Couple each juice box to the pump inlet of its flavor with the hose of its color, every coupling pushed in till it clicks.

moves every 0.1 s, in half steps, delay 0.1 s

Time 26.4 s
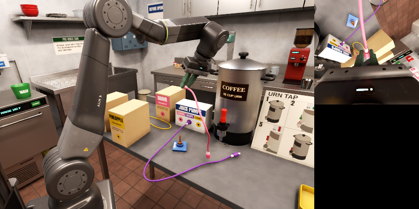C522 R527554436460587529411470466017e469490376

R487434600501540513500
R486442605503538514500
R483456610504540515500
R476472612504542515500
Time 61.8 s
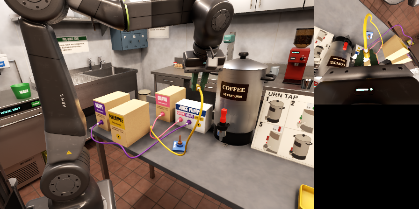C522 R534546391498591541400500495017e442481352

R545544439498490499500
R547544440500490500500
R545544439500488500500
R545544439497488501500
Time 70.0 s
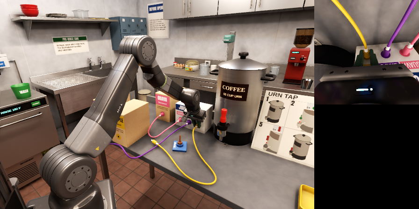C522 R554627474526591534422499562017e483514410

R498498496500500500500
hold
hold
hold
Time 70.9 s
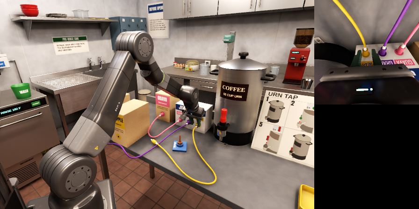C522 R549621471523591536416500554030e479507405

R435488492503450499500
R432498492501446498500
R434502486501446498500
R433500473502446501500
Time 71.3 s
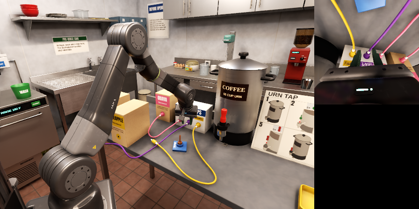C522 R535620469509590543402500519033e476503401

R431496455502446501500
R427496444500446500500
R417500445500446500500
R411500446502444501503
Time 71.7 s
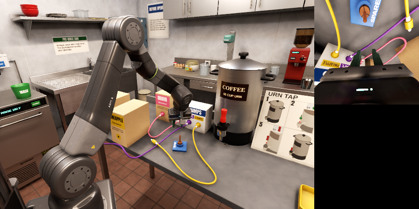C522 R520620460491590544402500480033e473498395

R411494446503444502500
R419492449505448503500
R430496454505454503500
R446504465505464503500
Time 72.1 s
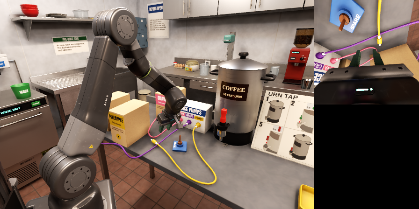C522 R503619451475588540415500447036e470495391

R465514476502478504500
R482516487501488503500
R492510494
R498504496500498500500
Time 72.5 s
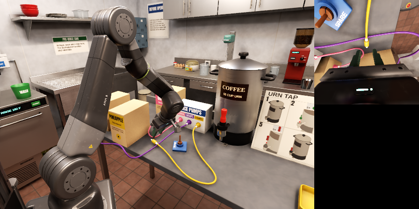C522 R495622446466587537427500432036e470495391

R499500497
hold
hold
R492528504498506499500
R486556513496512495500
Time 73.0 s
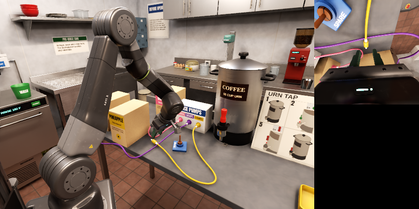C522 R495622445466587537427500432036e470496393

R485566514
R489556509498504499464
R493532503
R497510501
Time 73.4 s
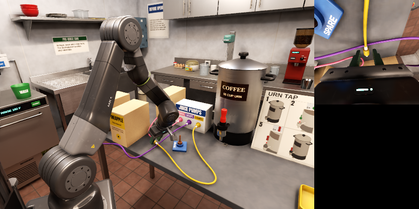C522 R492635448470588536423500436036e473501399

hold
hold
hold
hold
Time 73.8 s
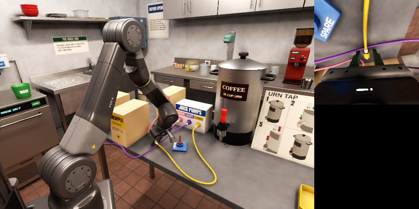C522 R492636448470588536423500436023e474502400

hold
R499494497
R508472496
R521446495501502498500
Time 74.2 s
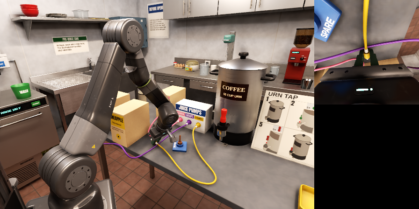C522 R492635448470588536423500436017e473501399

R540422491501506498500
R555408487498510499500
R565400487499510497500
R567398488499512497500
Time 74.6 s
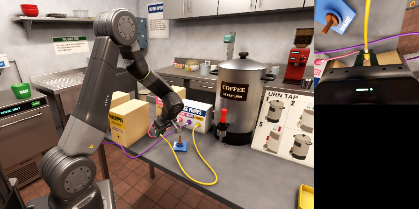C522 R500621447472588537420500440017e470495391

R566396490501514498500
R562394492501514498500
R556390493499516497500
R551388496499518497500
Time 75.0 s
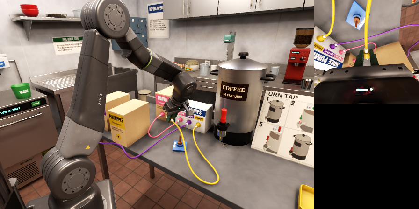C522 R516595445478589540414502449017e464489378

R543386501501520496500
R535382502499520497500
R523380506499520497500
R515378510501522496500
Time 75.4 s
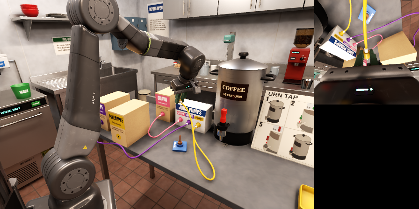C522 R525570445486589543408504462017e459486372

R505378513501524496500
R497378515499524497500
R489378519499526497500
R481378521501526496500
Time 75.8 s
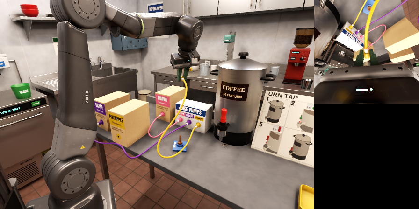C522 R526544449496590544402506479017e452483368

R472382522501528496500
R466384525501530496500
R459386528499532494500
R452390530499534494500
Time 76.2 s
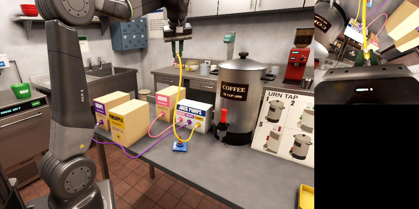C522 R520519454509590543400510501017e447482367

R441398532499538494500
R431410533499544494500
R421436533496548495500
R421464530496546495500
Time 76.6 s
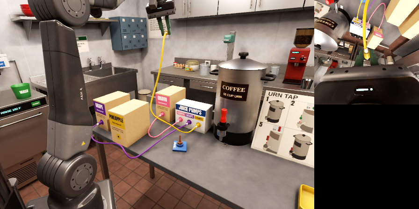C522 R507498461526589537406514531017e443483371

R445486520498530496500
R475494505498514499500
R497498498
hold
